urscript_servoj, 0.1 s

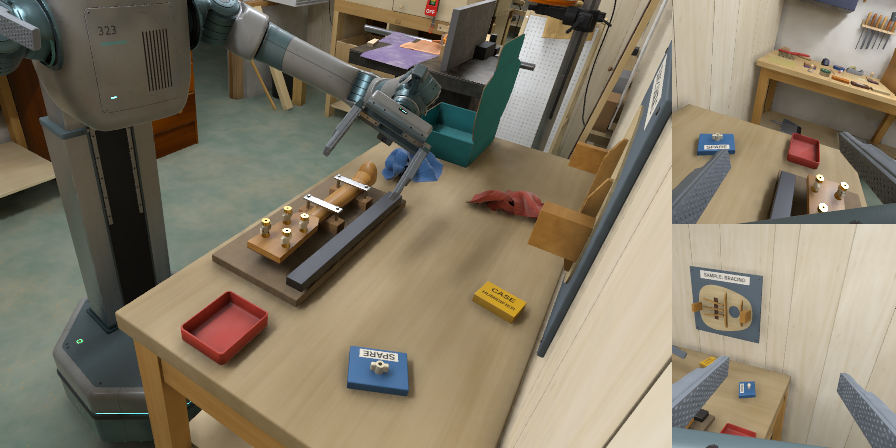R joints 35 62 27 139 -98 85 29, 494 -378 428, 90 37 -24, 37 -93 -4, 128. L joints 56 44 -44 100 -69 54 -18, 665 90 212, 21 -92 -32, -87 -33 37, 128. Torso joints 681. Base. Camera 1071 -515 581, -50 67 -56, 76 65 10
servoj([0.6157, 1.0773, 0.4724, 2.4343, -1.7021, 1.4776, 0.4992]) # right
rq_move(0) # right
servoj([0.9801, 0.7609, -0.7682, 1.7399, -1.2081, 0.9437, -0.3150]) # left
rq_move(0) # left
set_torso([0.681])
set_base([0.000, 0.000, 0.0000])

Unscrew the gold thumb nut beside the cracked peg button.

servoj([0.6273, 1.0839, 0.4531, 2.4388, -1.7078, 1.4726, 0.5103]) # right
servoj([0.9761, 0.7630, -0.7636, 1.7349, -1.2004, 0.9470, -0.3244]) # left
set_base([-0.011, -0.030, -0.0001])
